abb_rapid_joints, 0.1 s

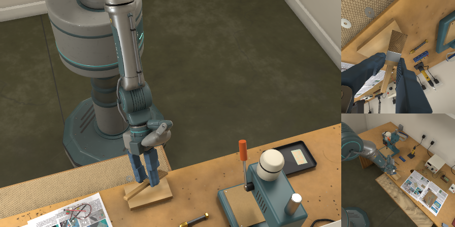R joints 47 52 102 -7 -12 57, 509 -503 95, 43 -43 -80, 88 0 48, 31. Torso joints 233. Camera 789 -990 1132, -26 55 -79, 89 45 2
MoveAbsJ [47.0,52.3,102.4,-6.5,-12.3,56.7], vmax, fine, tool0;
g_MoveTo 31.4;
Set_torso [232.8];

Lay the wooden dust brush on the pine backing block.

MoveAbsJ [46.5,53.4,97.4,1.6,-2.2,56.7], vmax, fine, tool0;
g_MoveTo 0.5;
